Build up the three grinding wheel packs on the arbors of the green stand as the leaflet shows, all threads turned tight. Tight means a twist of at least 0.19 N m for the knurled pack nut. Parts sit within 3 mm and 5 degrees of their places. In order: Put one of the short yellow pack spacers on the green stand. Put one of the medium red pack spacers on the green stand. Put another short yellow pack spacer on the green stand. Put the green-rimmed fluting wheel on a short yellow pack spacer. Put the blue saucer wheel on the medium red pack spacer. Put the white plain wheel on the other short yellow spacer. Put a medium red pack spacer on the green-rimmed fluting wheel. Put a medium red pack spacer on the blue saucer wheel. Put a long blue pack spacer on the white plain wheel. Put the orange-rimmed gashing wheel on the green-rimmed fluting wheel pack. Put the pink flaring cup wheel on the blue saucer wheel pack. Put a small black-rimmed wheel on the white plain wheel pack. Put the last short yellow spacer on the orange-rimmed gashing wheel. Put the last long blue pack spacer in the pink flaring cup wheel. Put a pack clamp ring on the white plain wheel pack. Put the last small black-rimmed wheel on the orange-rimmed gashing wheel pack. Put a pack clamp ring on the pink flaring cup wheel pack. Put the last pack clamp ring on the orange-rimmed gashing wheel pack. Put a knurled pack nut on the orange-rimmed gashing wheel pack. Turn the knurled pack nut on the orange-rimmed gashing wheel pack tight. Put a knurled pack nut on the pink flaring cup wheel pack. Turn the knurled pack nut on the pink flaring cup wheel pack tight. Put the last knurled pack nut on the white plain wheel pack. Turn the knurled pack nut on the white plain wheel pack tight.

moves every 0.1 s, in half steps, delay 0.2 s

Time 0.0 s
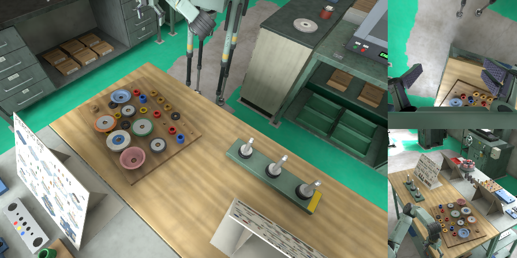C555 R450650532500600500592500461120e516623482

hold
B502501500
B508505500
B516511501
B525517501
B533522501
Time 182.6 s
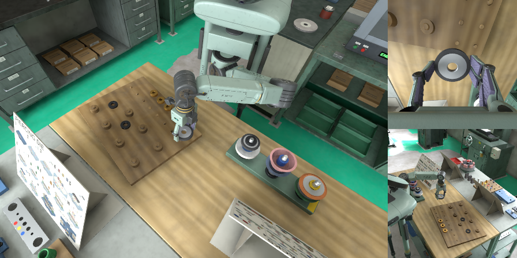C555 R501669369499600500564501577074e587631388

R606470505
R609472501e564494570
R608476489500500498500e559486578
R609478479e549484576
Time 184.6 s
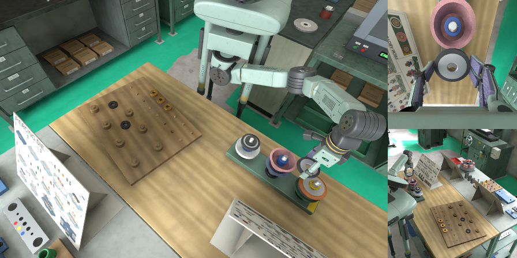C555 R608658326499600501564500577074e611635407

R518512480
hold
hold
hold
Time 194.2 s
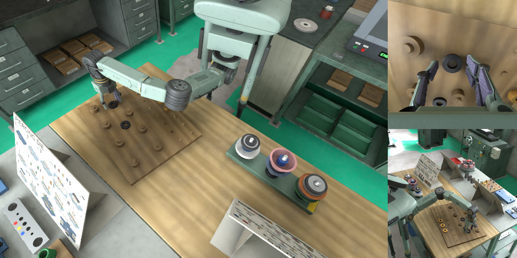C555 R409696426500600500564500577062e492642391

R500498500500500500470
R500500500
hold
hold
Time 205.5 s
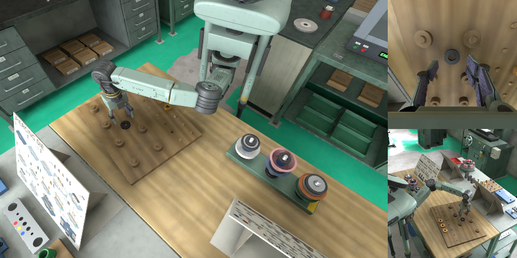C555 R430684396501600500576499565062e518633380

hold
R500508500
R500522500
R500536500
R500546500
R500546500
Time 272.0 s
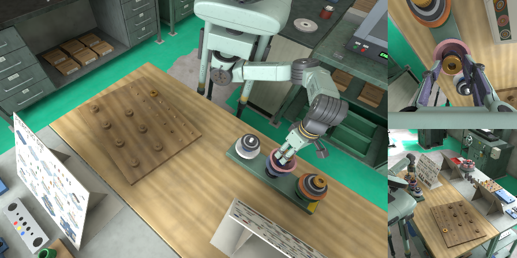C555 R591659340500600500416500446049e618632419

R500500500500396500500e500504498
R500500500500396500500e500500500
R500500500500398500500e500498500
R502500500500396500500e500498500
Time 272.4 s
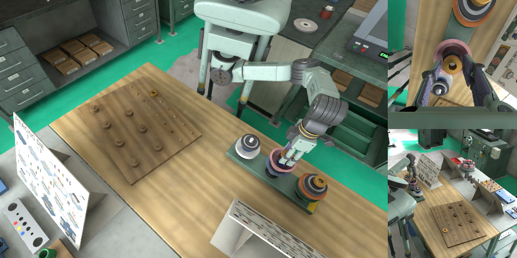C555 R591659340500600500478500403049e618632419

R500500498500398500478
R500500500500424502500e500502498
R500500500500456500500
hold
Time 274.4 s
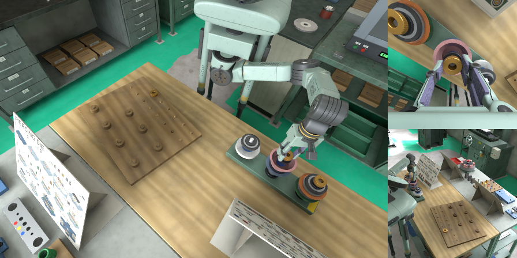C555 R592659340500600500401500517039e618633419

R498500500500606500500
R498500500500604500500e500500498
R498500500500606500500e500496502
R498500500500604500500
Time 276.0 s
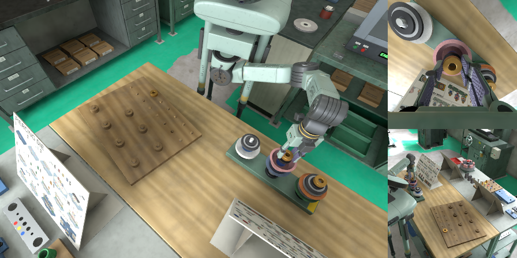C555 R592659339500600500599500485039e619636417

hold
R500500500500500500510
hold
hold
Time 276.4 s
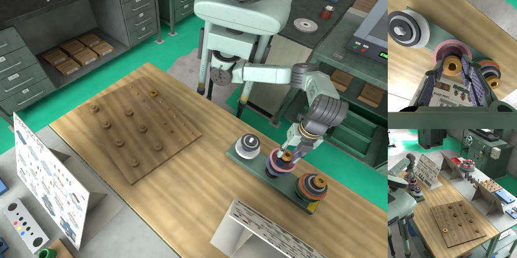C555 R592659339500600500598500482039e619636417

hold
R500500500500482500500
R500500500500444500500
R500500500500410500500
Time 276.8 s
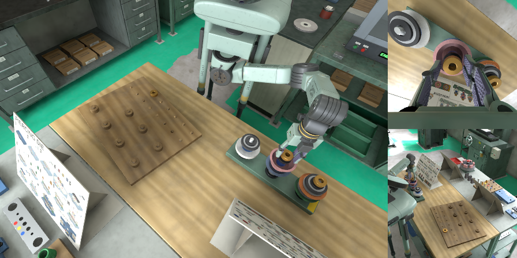C555 R592659339500600500599500484049e619636417

R500500500500398500500
R500500500500398500500
R500500500500396502500e500496504
R500500500500394502500e502506498
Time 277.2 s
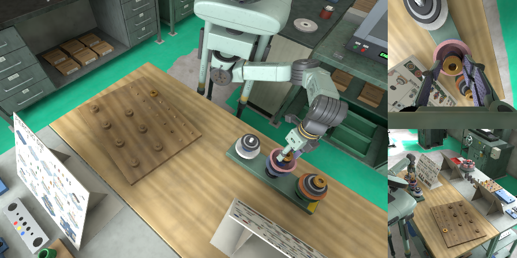C555 R592659339501600500588499547049e618633419

R500500500500396500500e500504498
R500500500500398500500e500498500
R500500500500396500500e500500500
R500500500500396500500e500498500
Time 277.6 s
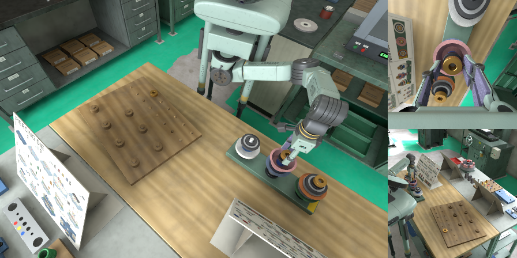C555 R592659339500600500520500598049e618632419

R500500500500398500500e498496500
R500500500500396500500e500498502
R500500500500398500500e500502500
R500500500500398500500e500502500
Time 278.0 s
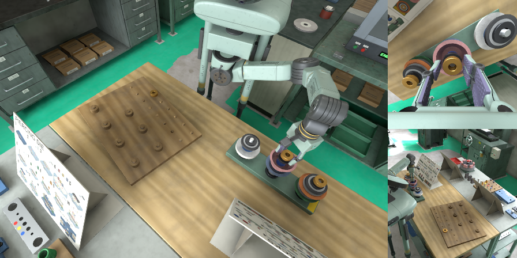C555 R592659339500600500453500588049e618632419

R500500500500398500500e500500500
R500500500500396500500e500500500
R500500500500394500500e502504500
R500500500500396500500e502502502
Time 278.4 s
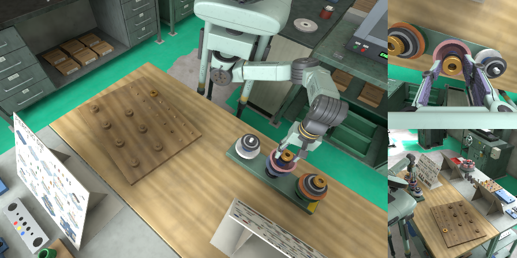C555 R592659339500600500405500531049e618632419

R500500500500398500500e500496502
R500500500500396500500e500500500
R500500500500396500500e500504498
R500500500500396500500e500502498
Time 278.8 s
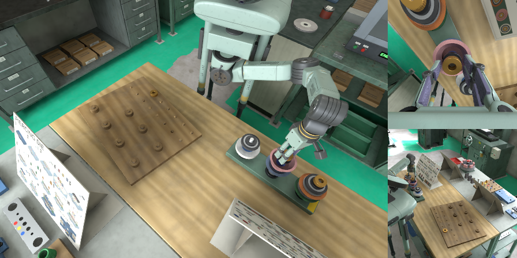C555 R592659339500600500411500455049e618632419

R500500500500398500500e500498500
R500500500500396500500e500500500
R500500500500396502500e500502500
R500500500500396502500e500502500
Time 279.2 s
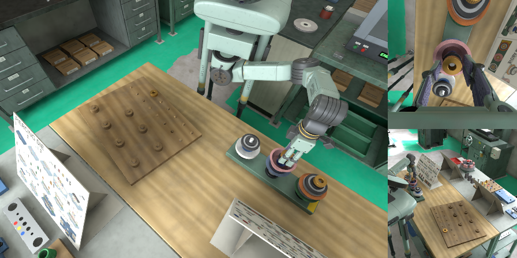C555 R592659339500600500469500405049e618632419

R500500500502394500500e498496500
R500500500502410500478e500502496
R500500500500442500500
R500500500500472500500
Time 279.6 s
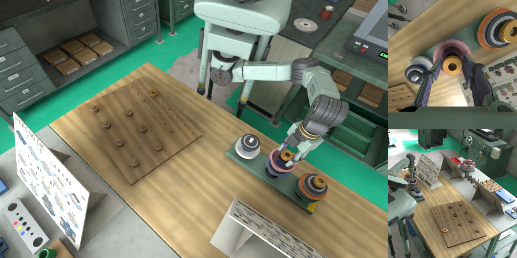C555 R592659339500600500544500410049e618632419

R500500500500496500500
R500500500500524500500
R500500500500562500500
R500500500500592500500e500502500
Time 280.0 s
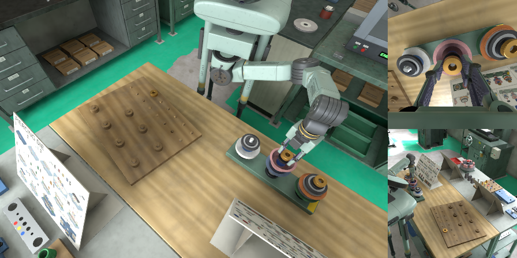C555 R592659340500600500558500418039e618632419

R500500500500604500500
R500500500500606500500e500500502
R500500500500606500500e500496504
R500500500500606500500
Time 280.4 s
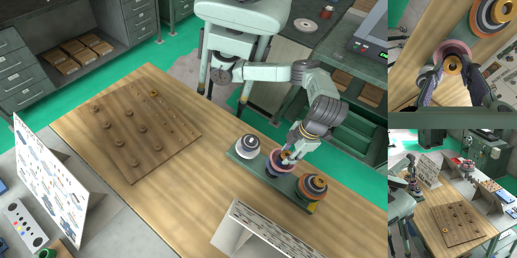C555 R592659340500600500495500400039e618633418

R500500500500604500500e500498502
R500500500500604502500
R500500500500606502500e502504500
R498500500500606500500e498490504
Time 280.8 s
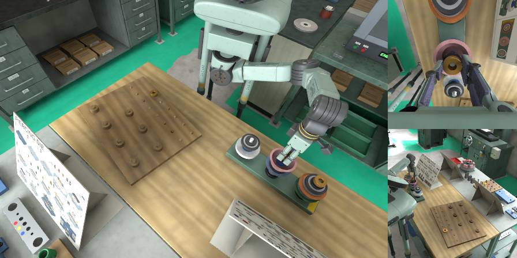C555 R592659340500600500426500433039e618633418

R498500500498604500500
R500500500500604502500e502510496
R500500500500604502500e500498500
R498500500500608502500
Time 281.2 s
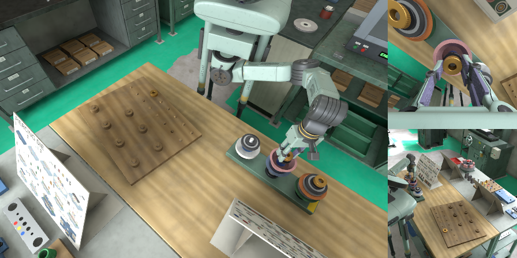C555 R592659340500600500401500515039e618633418

R498500500500604502500e500502500
R498500500500604500500e500496504
R498500500500606500500
R498500500500606500500e500498500
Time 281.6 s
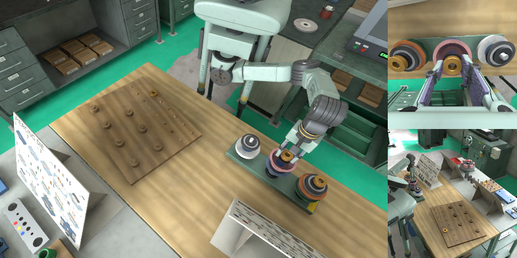C555 R592660340500600500433500574039e618633419

R498500500500606500500e500496504
R498500500500604500500
R498500500500606500500e500498502
R498500500500606500500
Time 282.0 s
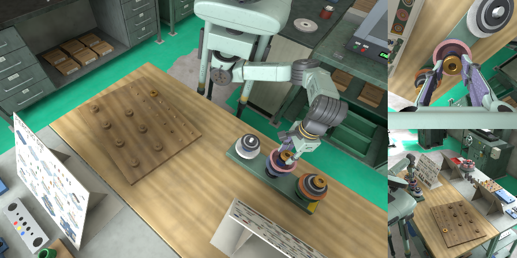C555 R592660339500600500505500600039e618633419

R500500500500604500500e500498500
R500500500500604500500e498494502
R500500500500604500500
R498500500500606500500
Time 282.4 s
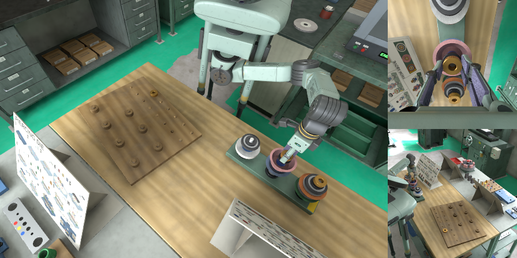C555 R592660339500600500575500567039e618633419

R498500500500606500500
R500500500500590500500
R500500500500550500500
hold
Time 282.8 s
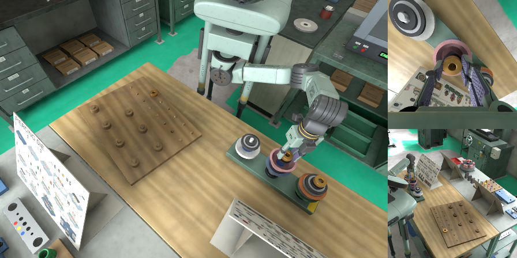C555 R592660340500600500599500489038e619637417

hold
R500500500500500500510
hold
hold
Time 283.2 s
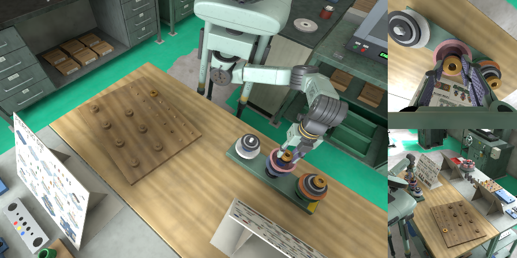C555 R592660340500600500598500483038e619638416

hold
R500500500500496500500e500492504
R500500500500464500500e494464517
R500500500500424500500
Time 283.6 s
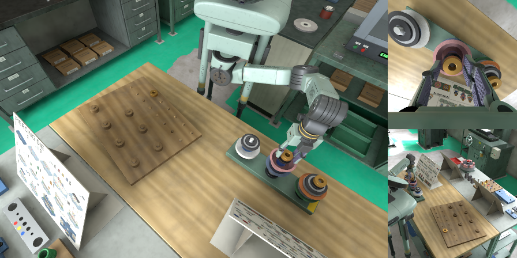C555 R592660339500600500599500483049e619638416

R500498502500402500500e497480510
R500500500500398502500e500496502
R500500500500394500500e500502498
R500500500500396500500
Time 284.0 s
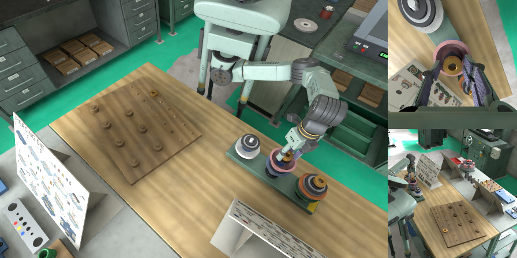C555 R592660340500600500588500547049e618632419

R498500500500396500500e500498502
R500500500500398500500e500502498
R500500500500394500500e500502498
R500500500500396500500e500498500
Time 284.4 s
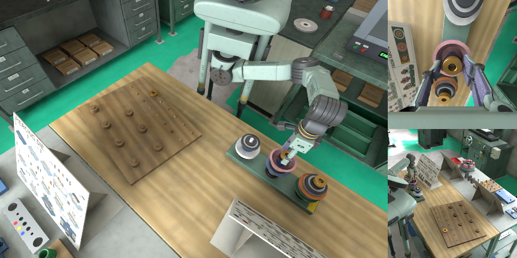C555 R591660340500600500530500596049e618632419

R500500500500394500500e500500500
R500500500500396500500e500502500
R500500500500398500500e500502500
R500500500500396500500e500500500
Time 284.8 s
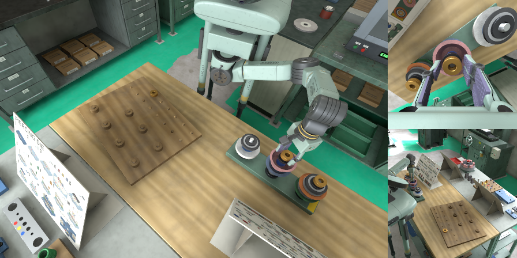C555 R592660340500600500462500593049e618632419

R500500500500396500500e500498500
R500500500500396500500e500502500
R500500500500398500500e500502500
R500500500500396500500e500500500
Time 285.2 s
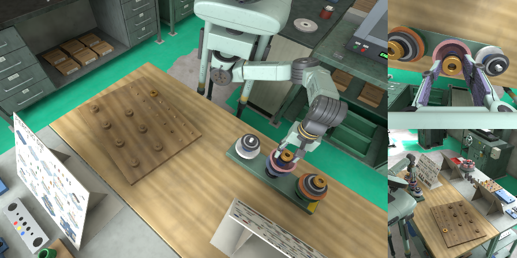C555 R591660340500600500408500539049e618632419

R500500500500398500500e500498502
R500500500500396500500e502502500
R500500500500396500500e502504500
R500500500500398500500e500500500
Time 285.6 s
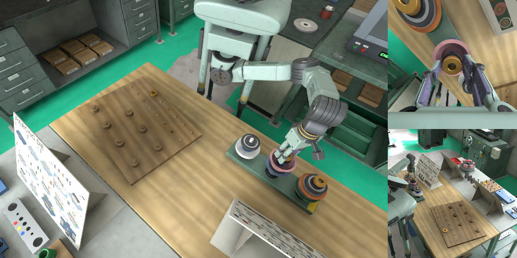C555 R592660340500600500407500463049e618632419

R500500500500398500500e500498502
R500500500500396500500e500500500
R500500500500394500500e500502498
R500500500500396500500e500500500
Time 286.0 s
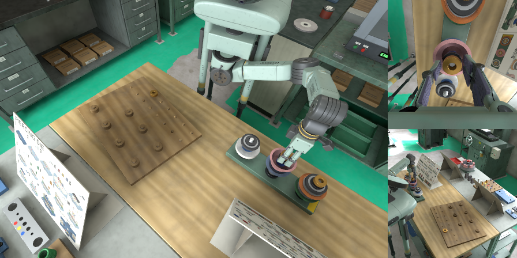C555 R591660340500600500460500409049e618632419

R500500500500398500500e500498500
R500500500500398500478e500502498
R500500500500422500500
R500500500500456502500
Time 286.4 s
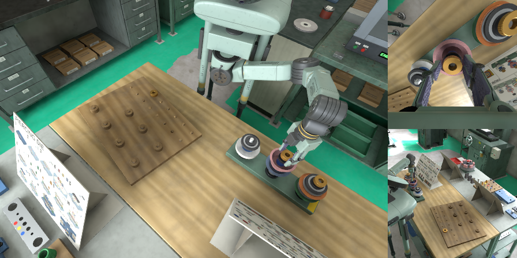C555 R592660340500600500536500407049e618632419

R500500500500486500500
R500500500500506500500
R500500500500544500500
R500500500500582500500
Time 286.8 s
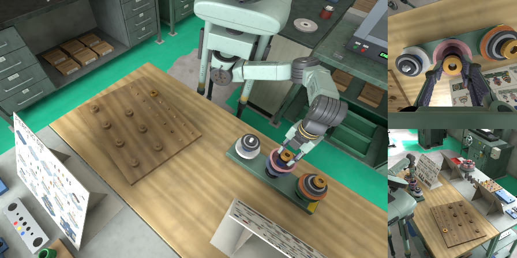C555 R592660339500600500560500420039e618631420

R500500500500600500500e500504496
R500500500500604500500
R500500500500606500500e500502498
R500500500500604500500e498494502
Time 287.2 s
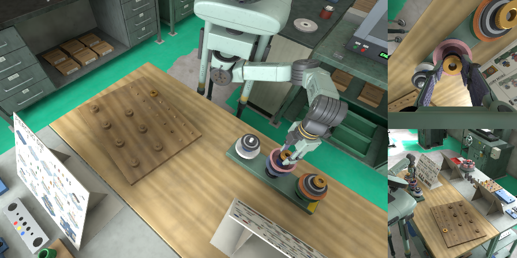C555 R591660340500600500505500400039e618633419

R500500500500606500500
R500500498500604500500e498498500
R500500498500606500500e498494502
R500500498500604500500
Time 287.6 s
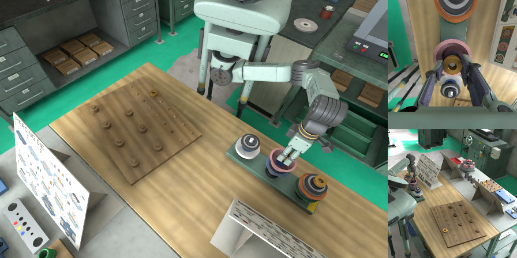C555 R592660340500600500432500427038e618634419

R500500498500606500500e500498502
R500500498500604500500
R498500498498606500500e500500500
R498500498498606500500e500494504
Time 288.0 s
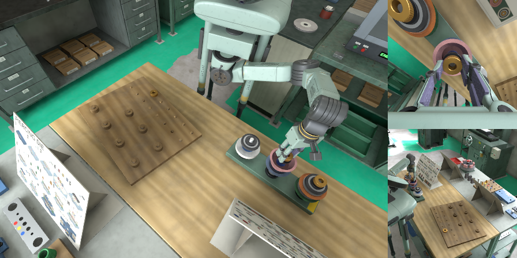C555 R592660340500600501400500495038e618633419

R498500498500606500500
R498500498500606500500e500498502
R498500500498604502500e500496502
R498500500500606502500
